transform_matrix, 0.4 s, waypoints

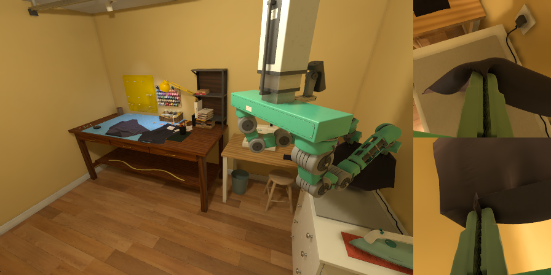R 703 -202 371, 64 13 -76, -20 98 0, 3. L 668 -29 372, 64 13 -76, 20 -98 0, 3. Base. Camera -645 -675 958, 34 84 -42, 92 -38 -3
right matrix: -0.741 -0.203 0.640 0.703 -0.156 0.979 0.129 -0.202 -0.653 -0.004 -0.758 0.371; gripper: 0.003
left matrix: 0.745 0.199 0.637 0.668 0.151 -0.980 0.129 -0.029 0.650 0.000 -0.760 0.372; gripper: 0.003
base: 0.000 0.000 0.000

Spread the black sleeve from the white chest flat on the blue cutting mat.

right matrix: -0.648 -0.053 0.760 0.753 -0.036 0.999 0.039 -0.167 -0.761 -0.003 -0.649 0.439; gripper: 0.005
left matrix: 0.650 0.056 0.758 0.743 0.036 -0.998 0.043 0.009 0.759 -0.001 -0.651 0.440; gripper: 0.004
